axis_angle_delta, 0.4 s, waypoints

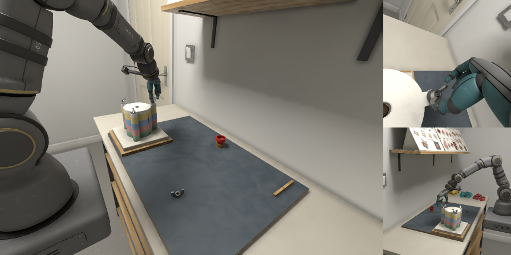R 459 297 182, 0 0 -100, 75 66 0, 27, tips 11 12 104, 12 67 105, 5 36 62. Base. Camera 169 -379 409, 53 72 -45, 82 -57 5

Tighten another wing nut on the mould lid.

position: -0.1 2.8 -0.1; rotation: -0.08 0.00 1.00 1.8; gripper: 2.9; thumb: 0.3 -0.2 0.0; index: 0.0 0.0 0.0; middle: 0.0 0.0 -0.1
base: 0.0 0.0 0.0
